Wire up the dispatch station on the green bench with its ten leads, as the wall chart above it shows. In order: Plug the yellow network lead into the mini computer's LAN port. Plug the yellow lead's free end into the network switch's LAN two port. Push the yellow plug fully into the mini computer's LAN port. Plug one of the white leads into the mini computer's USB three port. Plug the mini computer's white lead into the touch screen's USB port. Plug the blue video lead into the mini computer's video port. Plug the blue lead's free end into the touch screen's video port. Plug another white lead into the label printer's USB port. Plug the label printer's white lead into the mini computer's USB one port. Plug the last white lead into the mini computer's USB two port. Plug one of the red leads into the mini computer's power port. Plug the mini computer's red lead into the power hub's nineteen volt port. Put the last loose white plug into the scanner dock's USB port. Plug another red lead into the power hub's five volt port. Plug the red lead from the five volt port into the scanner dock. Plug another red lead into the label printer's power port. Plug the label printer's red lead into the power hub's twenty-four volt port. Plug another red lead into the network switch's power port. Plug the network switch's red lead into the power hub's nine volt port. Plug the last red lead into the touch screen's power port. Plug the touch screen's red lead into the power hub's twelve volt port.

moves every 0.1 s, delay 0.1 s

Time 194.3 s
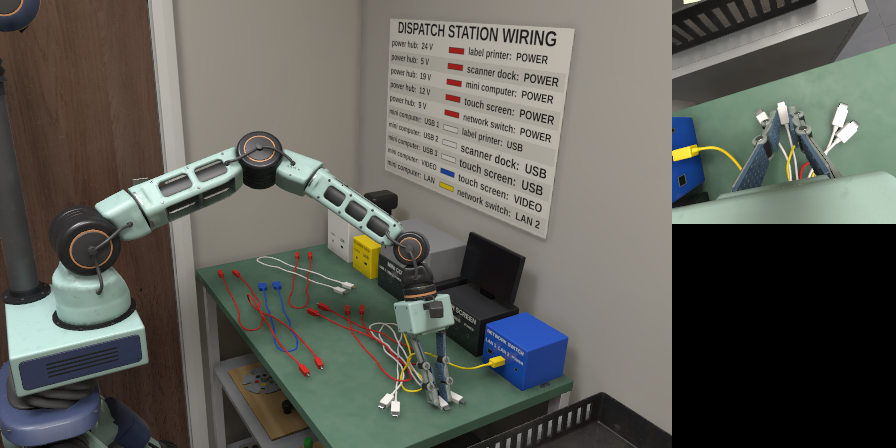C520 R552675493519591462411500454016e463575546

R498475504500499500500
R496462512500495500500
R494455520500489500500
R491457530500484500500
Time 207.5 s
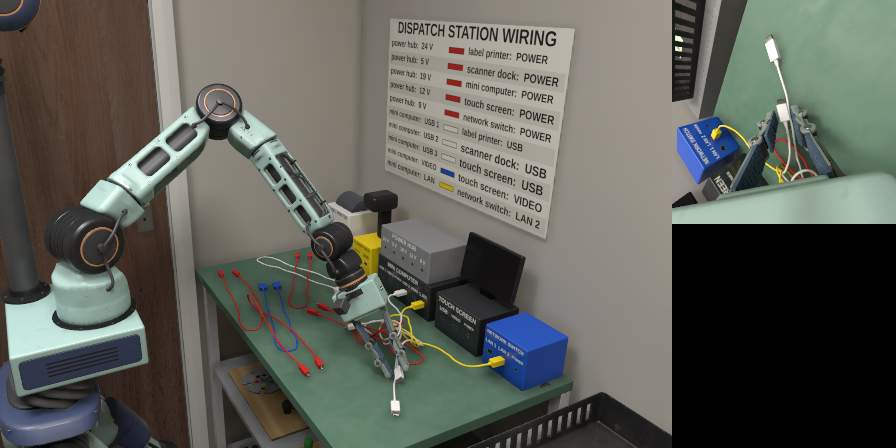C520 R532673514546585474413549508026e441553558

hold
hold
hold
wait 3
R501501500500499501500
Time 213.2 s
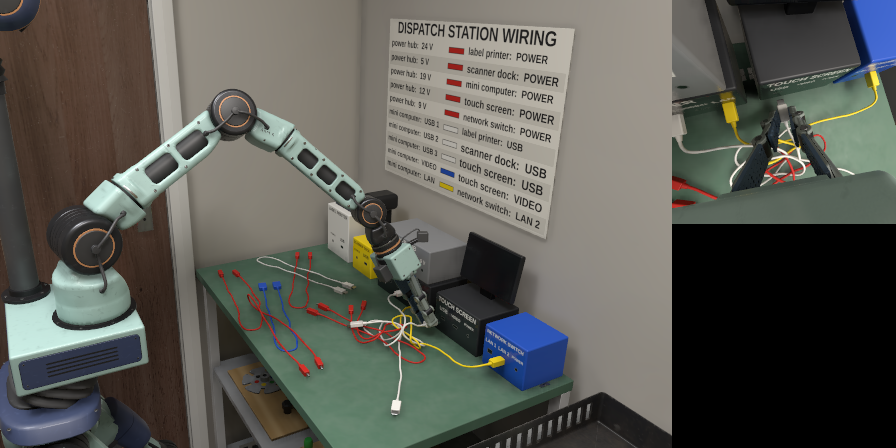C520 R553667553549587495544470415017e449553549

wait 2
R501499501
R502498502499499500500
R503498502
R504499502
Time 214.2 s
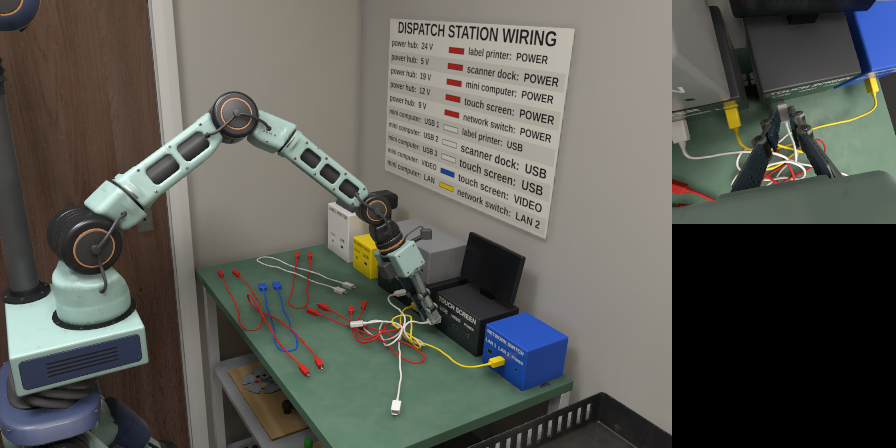C520 R555666555548587494545470416017e450555550

R507499504500500499492
R506500503500500499492
R506500503501499499492
R506500503501499498500e500502502
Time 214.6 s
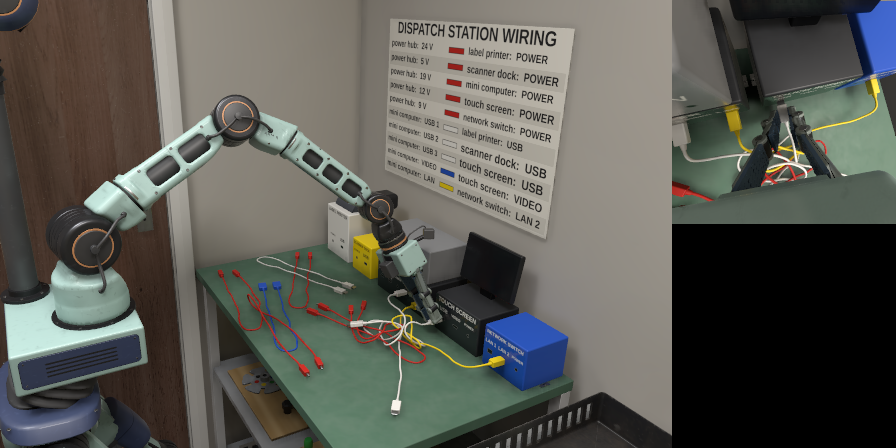C520 R556666555547588493545469416016e450557550

hold
hold
hold
R500500500
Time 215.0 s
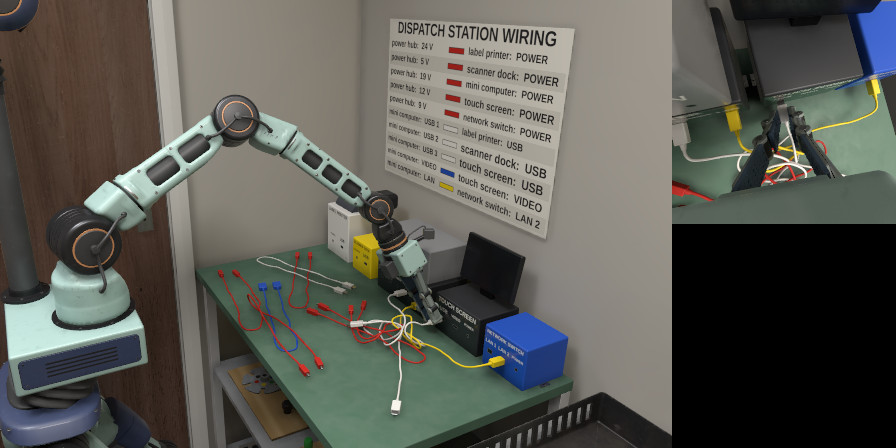C520 R556666555547588494545470416016e450557551

R495500497
R492500496
R492499496
hold
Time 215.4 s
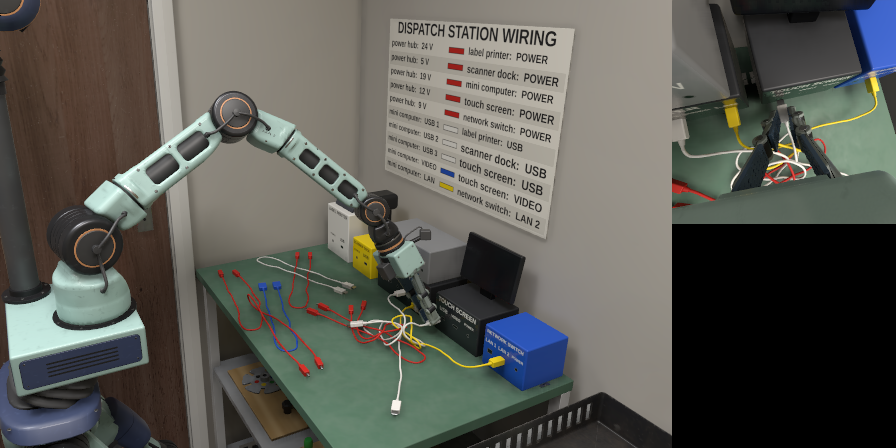C520 R554666554549587494545469416016e449554550

hold
hold
hold
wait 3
R502501498510501511500e520500470
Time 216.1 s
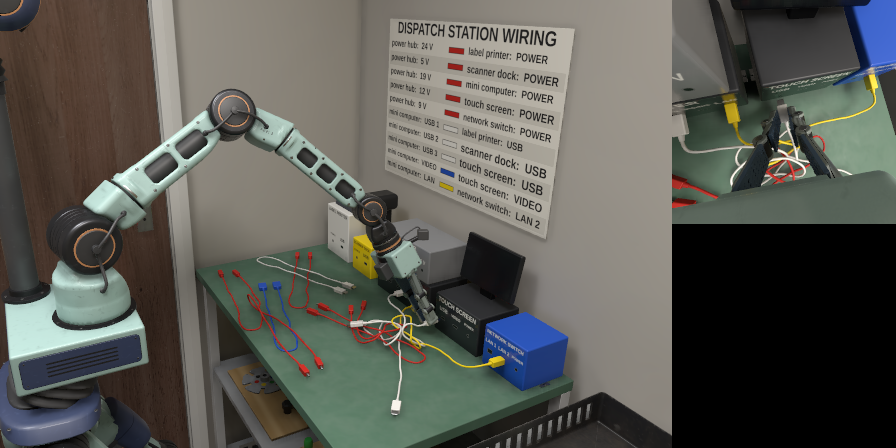C520 R553666554549587494545469416016e448554550

R504501496520502522500
R505498495518500518500
R502497499
hold
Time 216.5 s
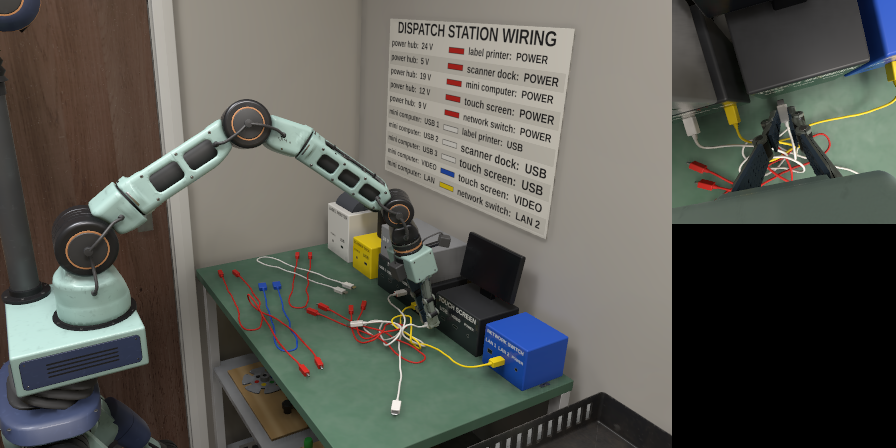C520 R555666552529595511547496412016e459556534

hold
hold
hold
hold
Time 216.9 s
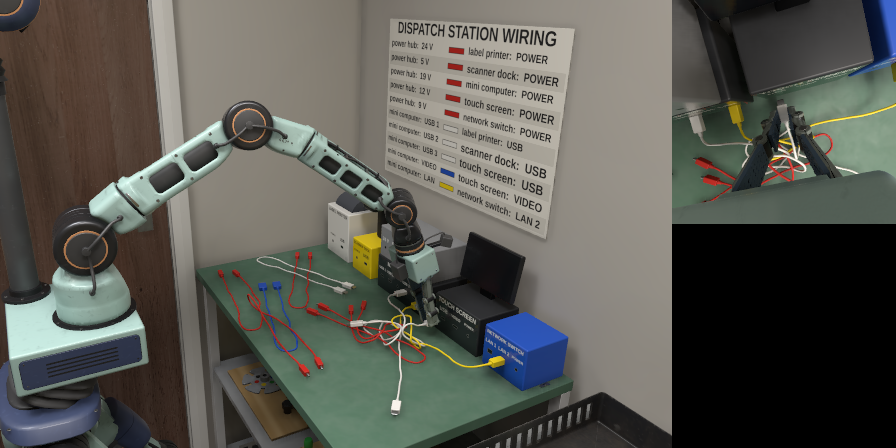C520 R554666553529595512548497412016e459555533

R503500501502500502500
R507500502503500503500
R508501502503500502500
R507501504
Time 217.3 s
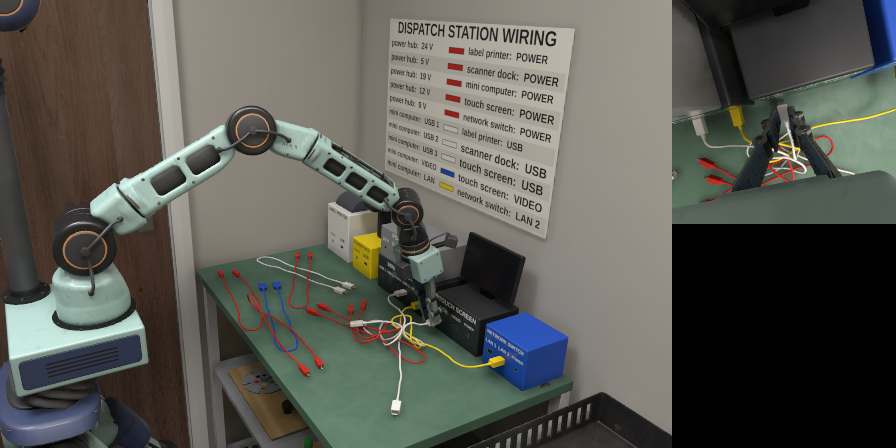C520 R556666553526595515548501412016e461557532

R507500504
R509499505
R509500505
hold
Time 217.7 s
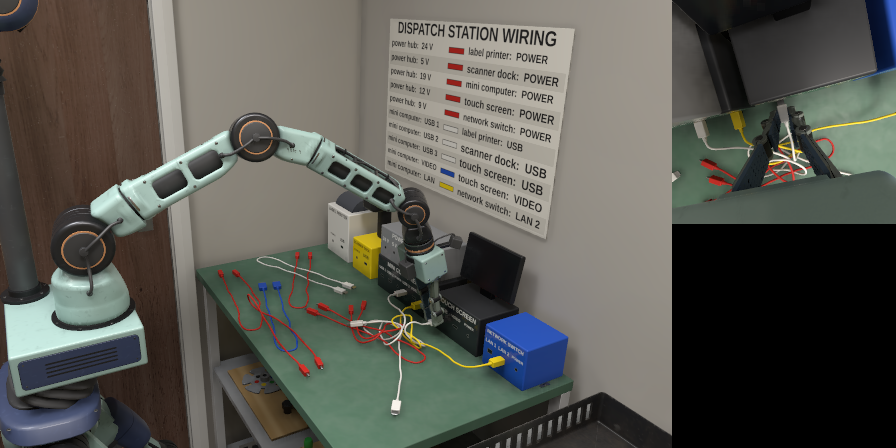C520 R557666554524596515548502412016e463561532

hold
R502500502
R496500498
R493499497
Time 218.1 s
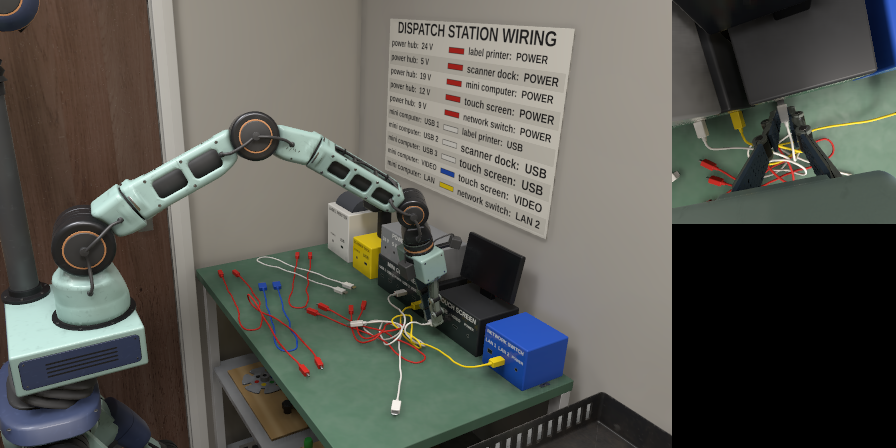C520 R557666554525596515548501412016e462560531

R493499497
R496500498
hold
hold
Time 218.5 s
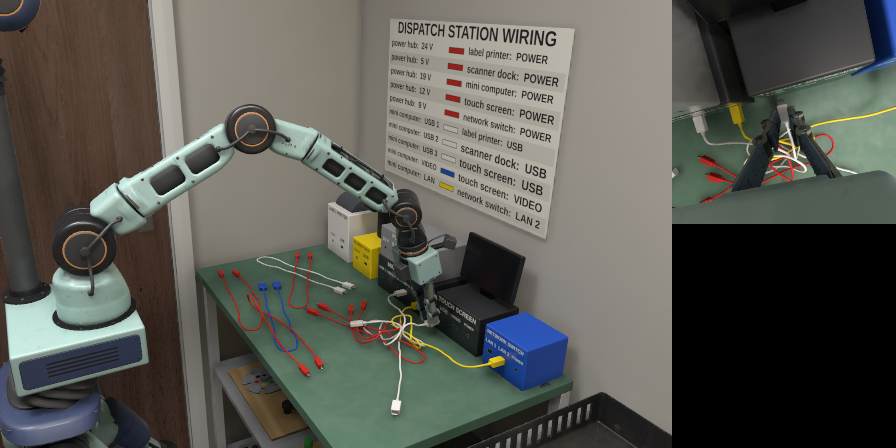C520 R555666553526595516548501412016e461556531

hold
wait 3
R502499502499500501500
R504498504499500502500
R506499504
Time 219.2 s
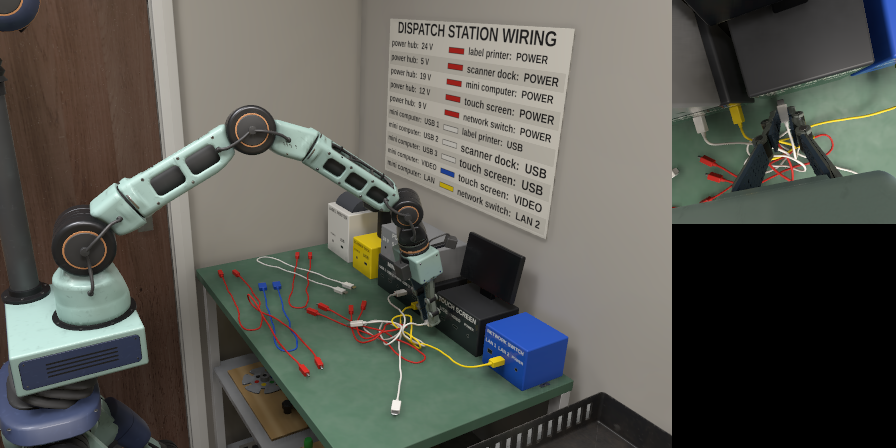C520 R555665553525596515548501412016e461557531

R506500503
R508500504
R508500504
R506501503500500500500
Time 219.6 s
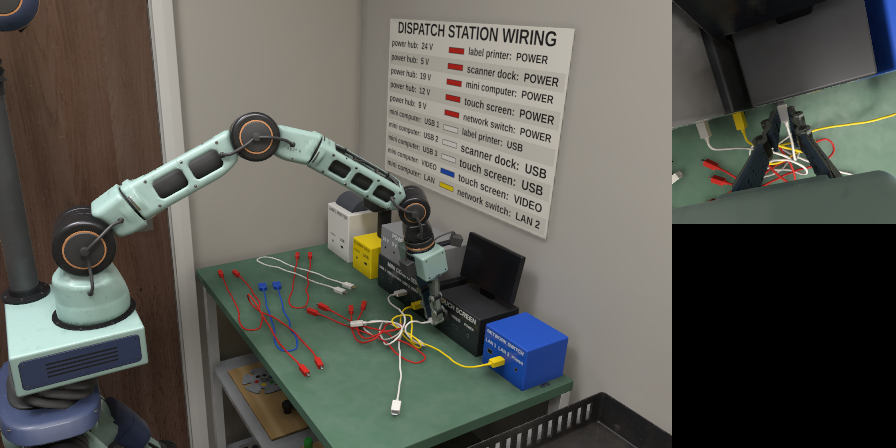C520 R558665554524596514548501412016e462560532

R505501503
hold
hold
R505501503
R507501504
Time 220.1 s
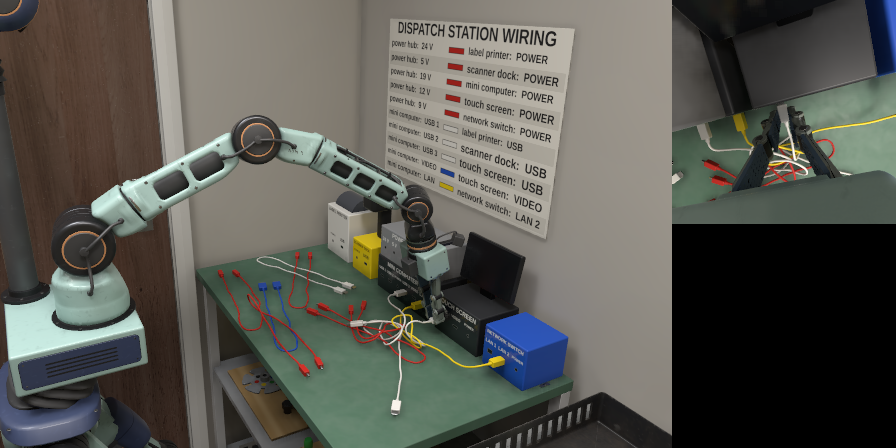C520 R558665555523596514548502412016e463562532

R508501504
R507500503
hold
hold
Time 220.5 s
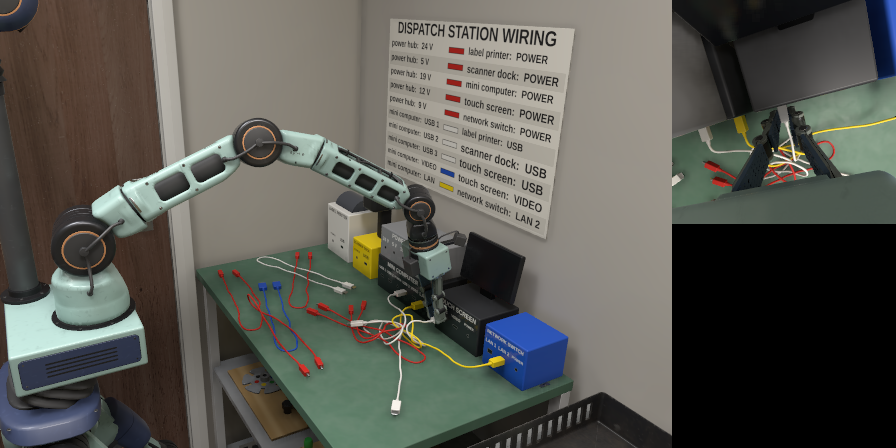C520 R559665555522596514548502412016e464563532

R502500501
R498500499
R497500499
R498500499
